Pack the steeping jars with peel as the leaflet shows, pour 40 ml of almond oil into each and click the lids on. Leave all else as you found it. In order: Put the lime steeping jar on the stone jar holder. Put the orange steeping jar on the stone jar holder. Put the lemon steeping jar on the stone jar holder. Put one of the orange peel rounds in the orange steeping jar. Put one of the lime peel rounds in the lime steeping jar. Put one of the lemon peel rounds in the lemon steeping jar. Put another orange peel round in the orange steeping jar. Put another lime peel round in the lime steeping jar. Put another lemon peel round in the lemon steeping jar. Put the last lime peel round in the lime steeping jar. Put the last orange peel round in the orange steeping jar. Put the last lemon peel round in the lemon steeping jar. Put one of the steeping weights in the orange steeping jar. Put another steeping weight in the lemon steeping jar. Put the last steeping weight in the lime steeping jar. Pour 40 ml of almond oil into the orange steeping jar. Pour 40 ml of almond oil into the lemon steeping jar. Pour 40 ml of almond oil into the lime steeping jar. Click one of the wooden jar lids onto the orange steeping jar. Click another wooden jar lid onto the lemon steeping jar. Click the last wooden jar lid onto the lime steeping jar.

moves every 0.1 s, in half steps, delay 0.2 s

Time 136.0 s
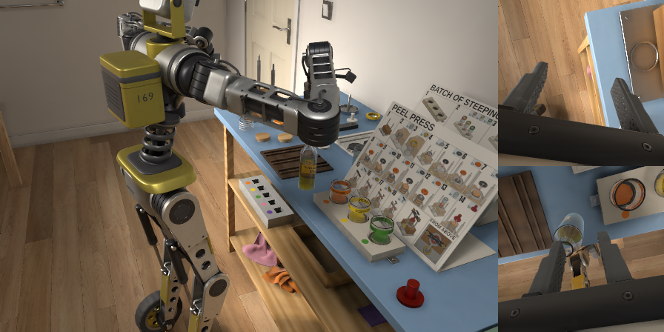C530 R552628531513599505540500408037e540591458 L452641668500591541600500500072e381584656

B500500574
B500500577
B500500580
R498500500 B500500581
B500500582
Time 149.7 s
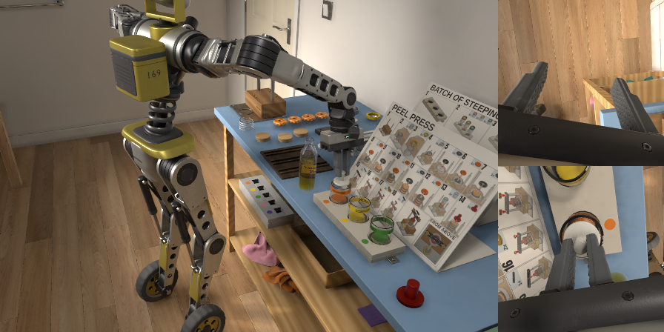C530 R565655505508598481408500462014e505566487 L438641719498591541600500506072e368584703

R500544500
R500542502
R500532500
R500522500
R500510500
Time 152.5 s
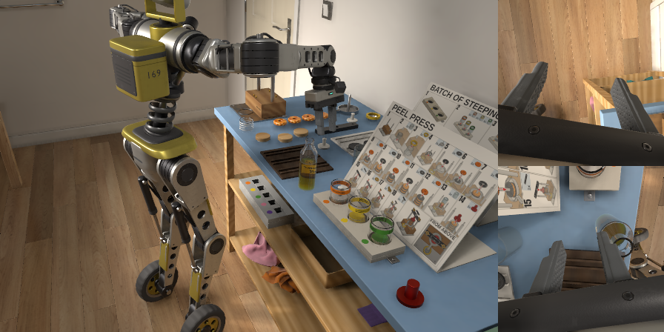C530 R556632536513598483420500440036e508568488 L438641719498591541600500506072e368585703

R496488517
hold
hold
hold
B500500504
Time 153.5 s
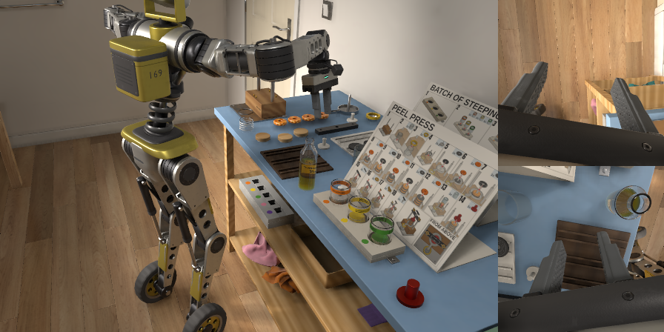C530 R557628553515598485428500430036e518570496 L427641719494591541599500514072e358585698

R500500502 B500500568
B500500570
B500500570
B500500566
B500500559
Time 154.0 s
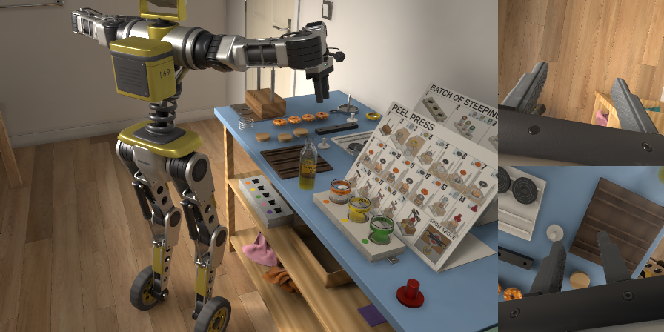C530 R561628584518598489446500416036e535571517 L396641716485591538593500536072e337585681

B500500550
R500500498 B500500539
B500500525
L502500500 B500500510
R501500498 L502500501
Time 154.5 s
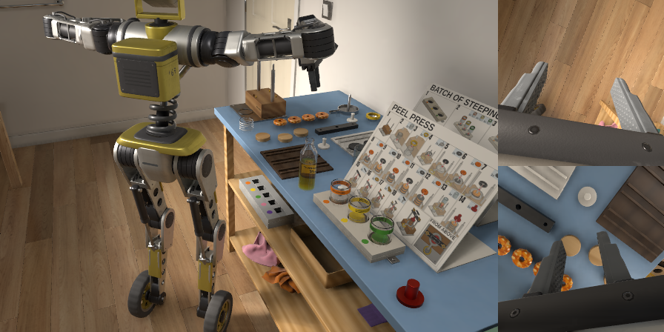C530 R559627610520598492463500407036e547571541 L371641707478591535584500554072e319585660

hold
hold
hold
R511508512500496500500
R527518524500488500500
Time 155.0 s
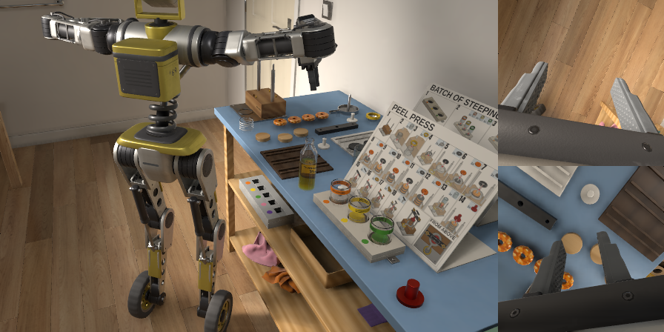C530 R559627611520598493464500407036e547570543 L371641707478591534584500554072e318585658

R541530541500480500500
R555538555500476500500
R563544563500472500500
R566546566500470500500
R566548566500470500500
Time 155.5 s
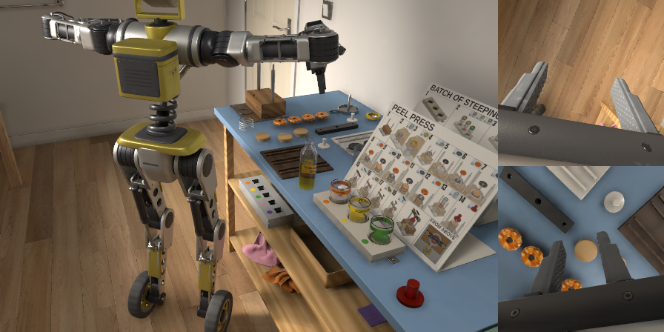C530 R569635621520598496480500402036e552576550 L371641707478591534584500554072e318585658

R568548566501470498500
R568546568501470498500
R566546568500470500500
R566546568502470500500
R568546568501470498500
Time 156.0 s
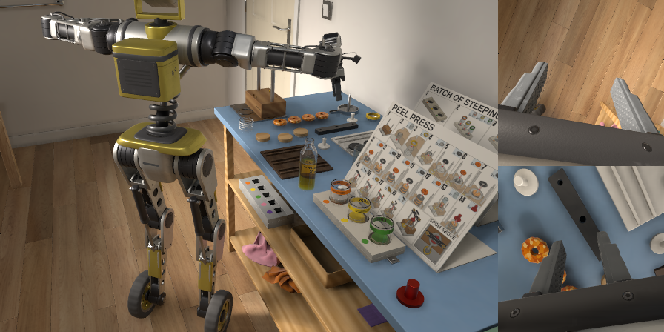C530 R588648640520598501508500400036e557592567 L371641707478591535584500554072e318585658

R565544564501470498500
R560540561501472498500
R546530546501480498500
R530520532501486498500
R516508517
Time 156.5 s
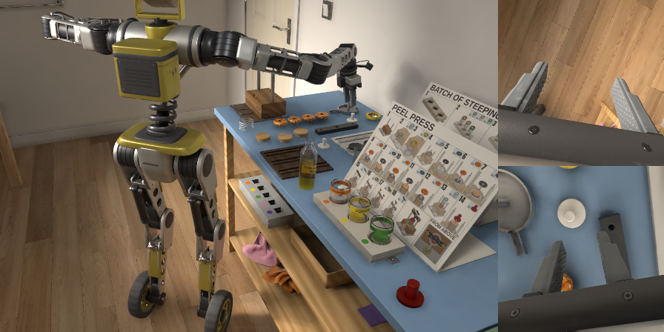C530 R604660657518598507534500406036e555604591 L371641707478591535584500554072e318585658

R506500507500498498500
hold
hold
R504514501
R507532502
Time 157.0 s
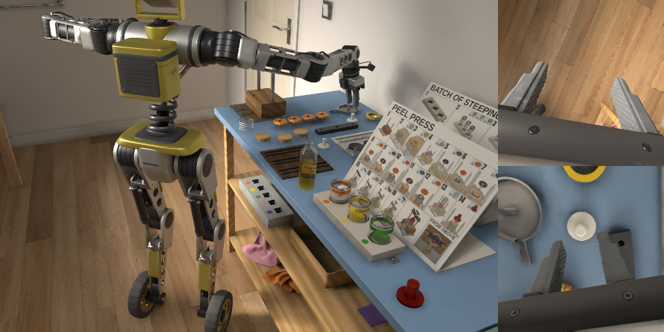C530 R607662660519598508539500408036e553605599 L371641707478591534584500554072e318585658

R505544503
R505548503
R504542501
R502534501500500500471
R502520501
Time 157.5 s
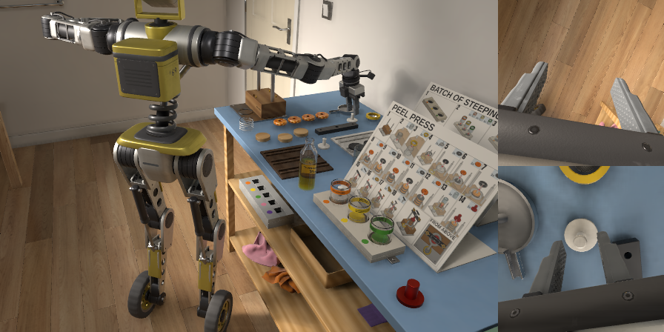C530 R609673661519598508539500408036e550608604 L371641707478591534584500554072e318585658

R500506502
R500502500
hold
hold
hold
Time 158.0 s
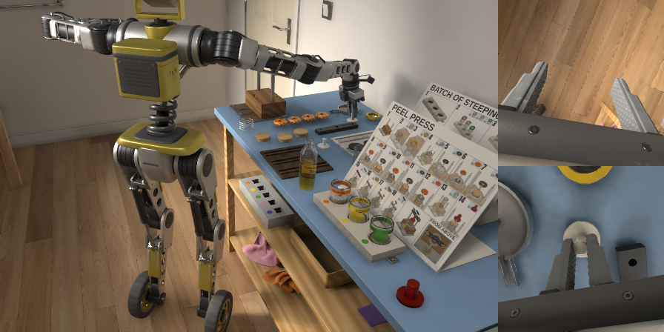C530 R609675661519598508538500408014e549609605 L370641707478591534584500554072e318585658

hold
R494488499
R483474498
R460464495
R433462496
R417460496
R406456494
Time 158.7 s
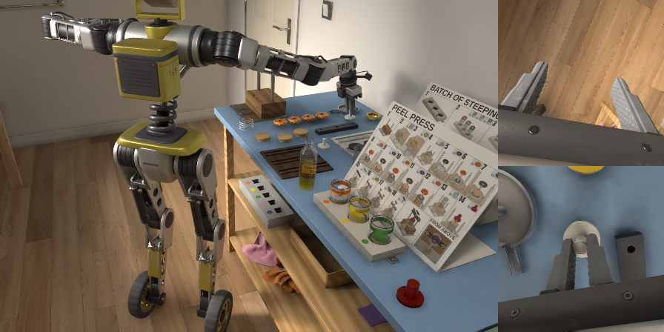C530 R604671660519598508538499408014e552608598 L371641707478591534584500554072e318585658

R402454493500500502500
R402454493
R402454493
R402454493
R404454495
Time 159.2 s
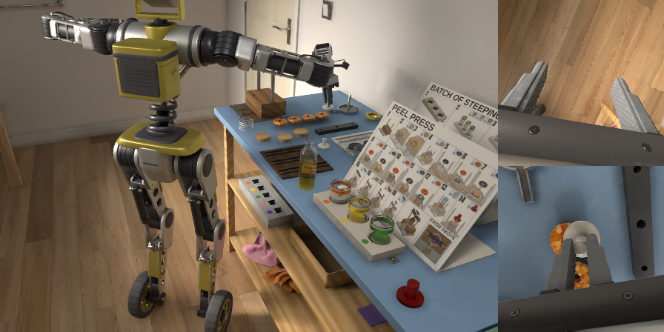C530 R579659659520598508539500408014e556604583 L370641707478591534584500554072e318585658

R408456496
R425464496
R446474499
R471486501
R490494500
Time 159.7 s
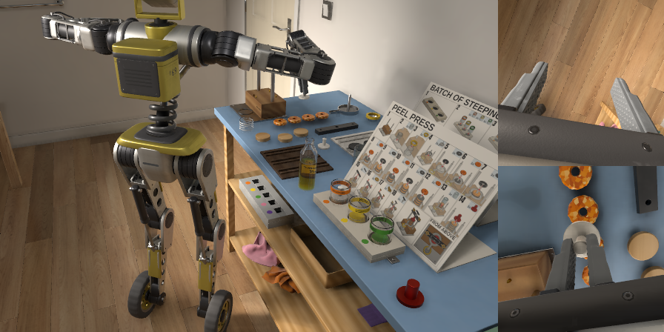C530 R553647656520598508539500408014e556602582 L370641707478591534584500554072e318585658

hold
hold
hold
B500500496
B500500488
B500500478
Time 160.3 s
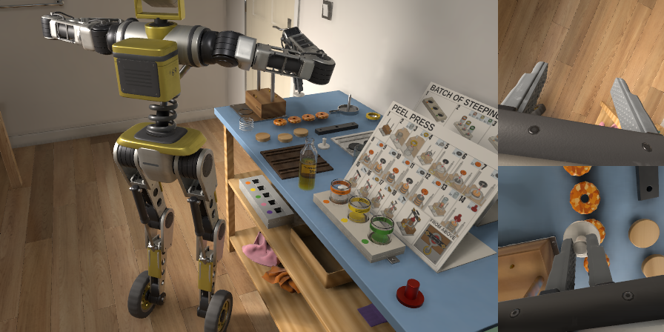C530 R550645656519598508538500408014e556602583 L371641707478591534584500554072e318585658

L502500500 B500500467
R501500498 B500500457
L502500501 B500500449
B500500441
B500500435
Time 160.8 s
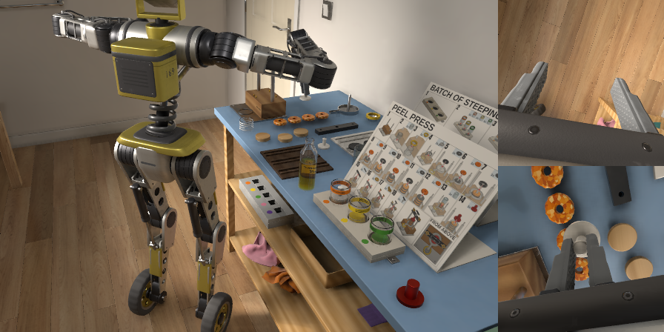C530 R557645644520598506529500404014e555602570 L383641712481591537589500546072e325585669

B500500430
R500500498 B500500426
B500500423
B500500423
R500500500 B500500424
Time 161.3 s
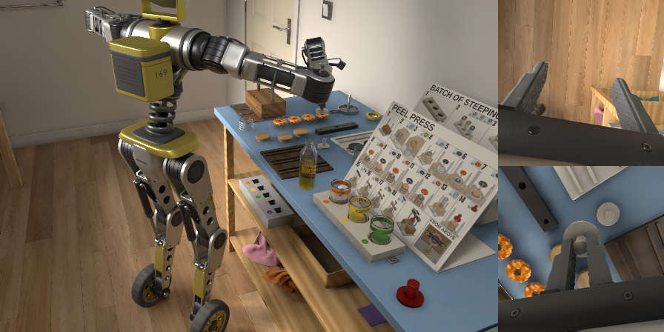C530 R568645608521598501504500400014e547602537 L417641719491591540598500521072e350585692

B500500426
B500500429
B500500435
B500500441
B500500449
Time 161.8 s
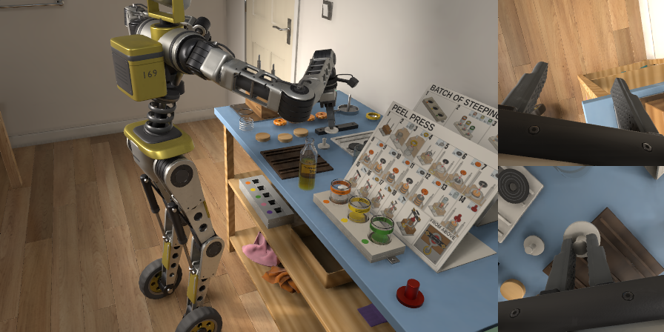C530 R568645567520598495475500403014e528601504 L456641716503591541600500492072e384585710

R500500502 B500500457
B500500467
L498500500 B500500477
B500500487
R501500504 L498500500
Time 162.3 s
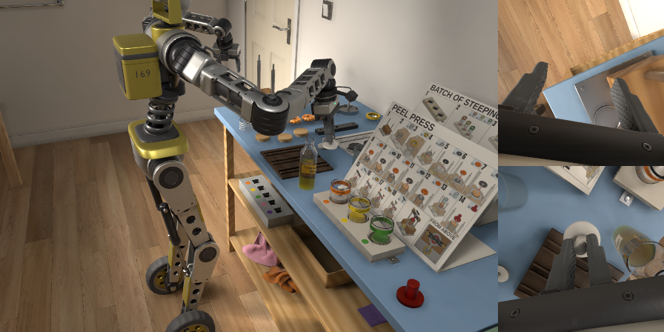C530 R562645541519598491457500410014e511602487 L480641709511591540597500474072e408585715

hold
hold
R500498498
hold
hold
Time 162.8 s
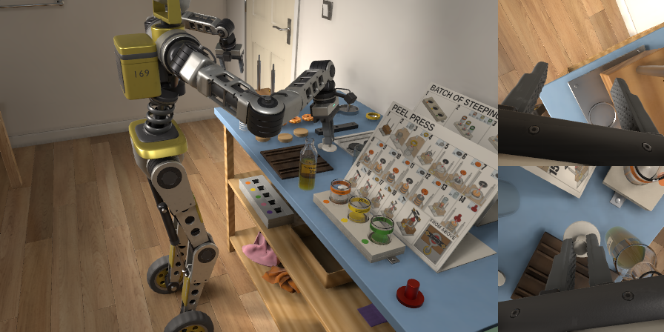C530 R562645539518598491455500411014e509602486 L482641708512591539596500472072e411585716

hold
R502502485
R508504465
R513508443
R517510426
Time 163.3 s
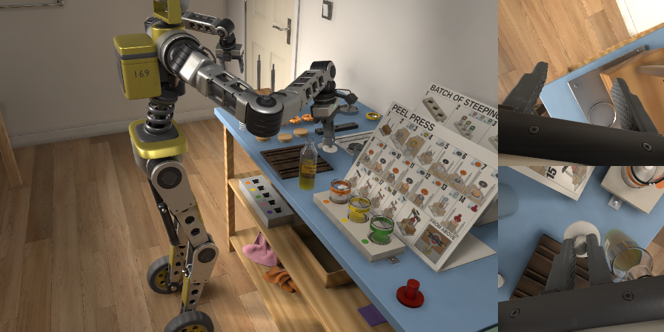C530 R562646536518598491455500411014e509601485 L482641708512591539596500472072e411585716

R518512415
R521512408
R522512406500502500500
R522512406
R520512406
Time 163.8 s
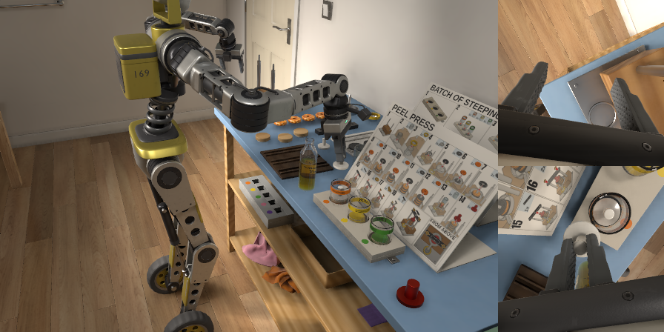C530 R567649514518598491455500411014e500594477 L482641708512591539596500472072e411585716

R520512406
R519510411
R517512420
R513514445
R506516474
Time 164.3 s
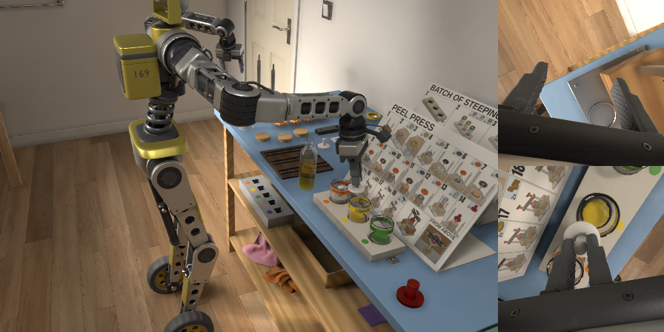C530 R573652489518598491455500411014e495589473 L482641708512591539596500472072e411585716

R502512491
hold
hold
hold
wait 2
R500498502
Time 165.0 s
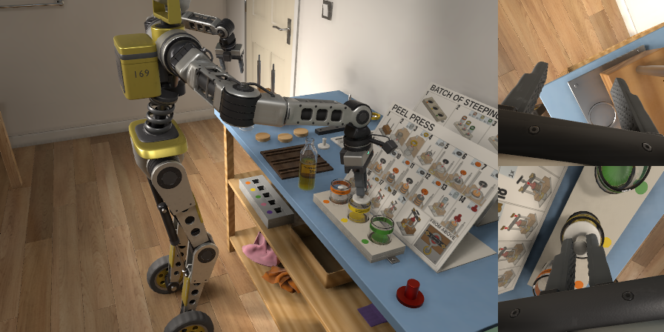C530 R574655483518598491455500411014e495590473 L482641708512591539596500472072e411585716

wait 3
R498506500
R496512501
R496524501
R498536500
R500544500
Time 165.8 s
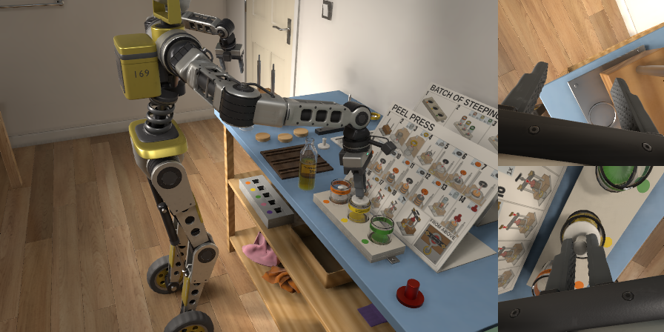C530 R574658483518598491455500411014e495590473 L482641708512591539596500472072e411585716

R500544500
R500534500
R500522500
R500510500
hold
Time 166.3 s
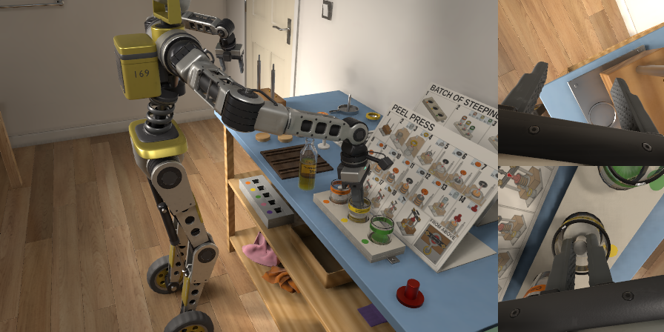C530 R574668483518598491455500411014e496594474 L482641708512591539596500472072e411585716

hold
R500500500500502500510
R500500500500502500507
R500500500
hold
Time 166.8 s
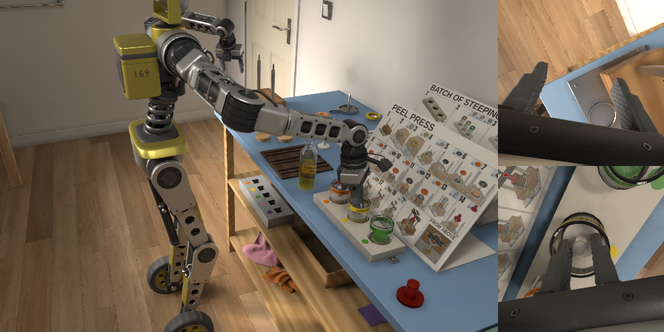C530 R574668483518598490454500411021e496594474 L482641708512591539596500472072e411585716

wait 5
R500500498
hold
hold
R498484500
R499464502
R499444511
R500436525
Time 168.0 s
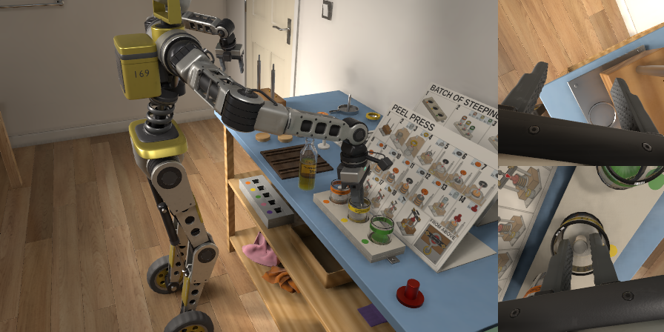C530 R574664483518598490454500411021e495592474 L482641707512591539596500472072e411585716

R497450556
R496472585500500500505
R496486600
R496488602500500500505
R496492602
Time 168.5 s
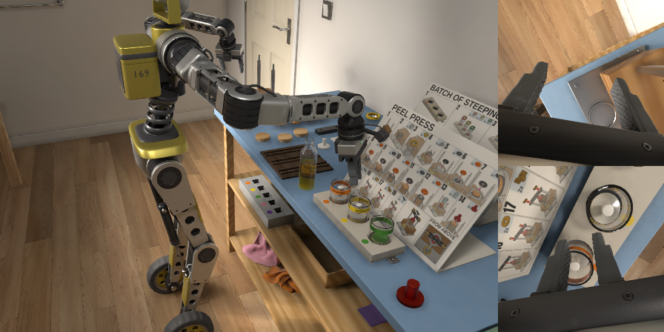C530 R573653498518598490454500411026e496592474 L482641708512591539596500472072e411585716

R494496602500498500505
R495496604
R496498602
R496500602e546528553
R494502602
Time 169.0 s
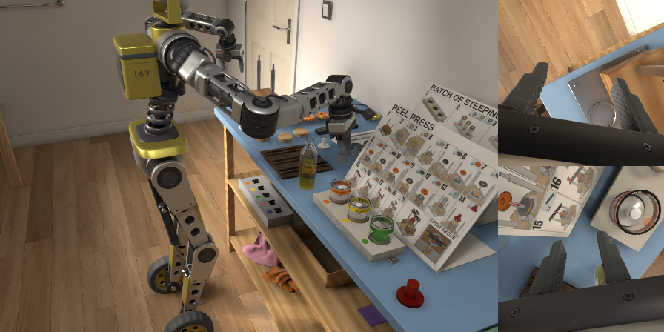C530 R571651529519598490454500411036e509603485 L482641708512591539596500472072e411585716

R494500602
R494500602
R496502602
R496506602
R494510602
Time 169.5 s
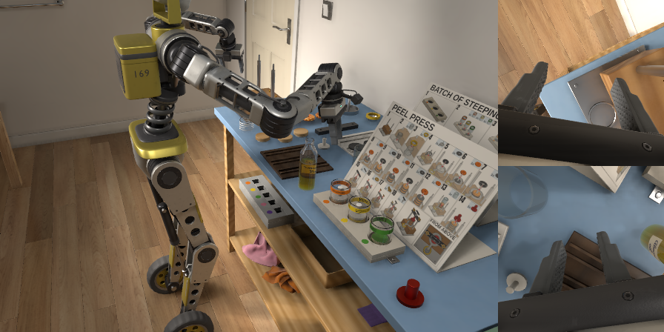C530 R570651555519598490454500411036e518609500 L482641708512591539596500472072e411584716

R494516600
R495522598
R497528596
R496530592
R496530583
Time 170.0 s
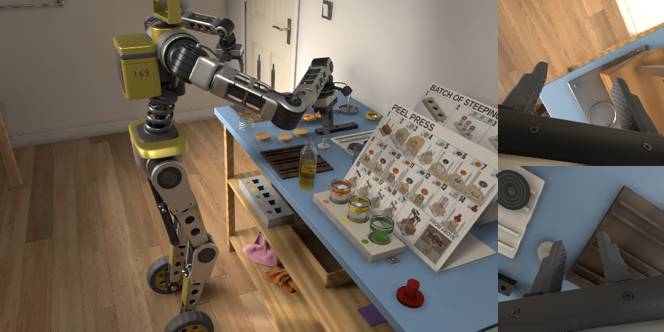C530 R568657586518598490454499411036e527614527 L482641708512591539596500472072e411584716

R497524565
R498516544
R499508521
R499502506
hold
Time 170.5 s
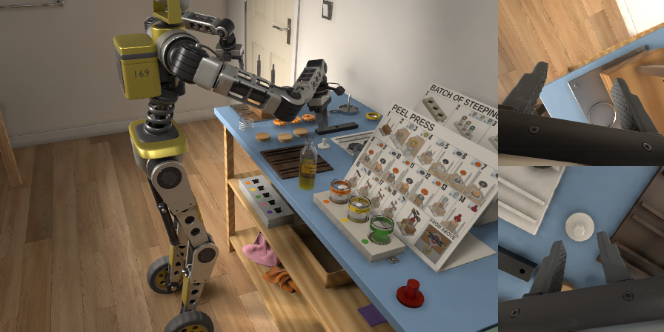C530 R568662601518598490454500411036e527615541 L482641708512591539596500472072e411584716

hold
R503514497e494512499
R507532494
R509544496
R509548496
R507542496
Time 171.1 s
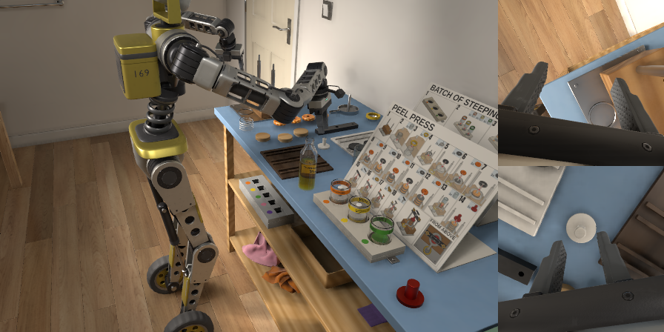C530 R568666601518598491454500411036e526617541 L482641708512591539596500472072e411584716

R503534497500500500471
R500520500
R500508500
hold
hold
